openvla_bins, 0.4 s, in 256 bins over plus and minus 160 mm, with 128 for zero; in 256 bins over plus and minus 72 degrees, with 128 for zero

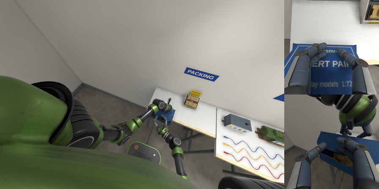R 153 199 835, -9 -75 66, 100 -7 5, 24, tips 0 -21 145, 12 20 147, -12 20 146. L 247 120 935, 26 7 96, 87 42 -27, 25, tips 0 22 146, 12 -20 147, -12 -20 147. Base. Camera 964, 0 -54 -84

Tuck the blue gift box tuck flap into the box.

133 126 146 135 128 128 50 128 128 128 128 128 128 128 128 128 128 128 128 128 128 128 51 128 128 128 128 128 128 128 128 128 128 128 128
